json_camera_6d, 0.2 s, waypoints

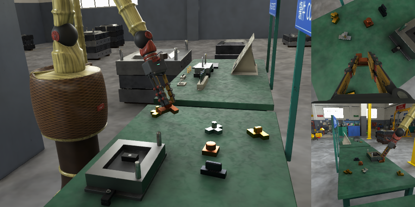R 53 -17 1154, 37 93 -6, -74 26 -62, 33. Camera 501, -5 -94 -33
{"arm": {"position": [0.053, -0.017, 1.154], "rotation": [0.558, -0.273, -0.783, -0.741, 0.262, -0.619], "gripper": 0.033}}

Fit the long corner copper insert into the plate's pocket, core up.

{"arm": {"position": [-0.010, 0.010, 1.069], "rotation": [0.667, -0.376, -0.643, -0.574, 0.291, -0.765], "gripper": 0.000}}
